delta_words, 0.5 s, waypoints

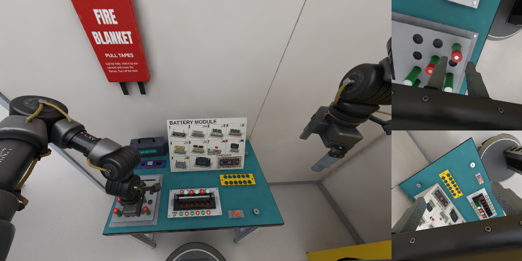R 345 333 253, 0 100 0, -25 0 -97, 110. L -217 621 183, 0 100 0, 5 0 -100, 32. Base. Head -2 45. Camera 709, 0 70 71, 100 0 0

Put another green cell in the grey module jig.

R right 1 down 1 tipaway 0 L right 2 down 33 tipaway 0 B500500500
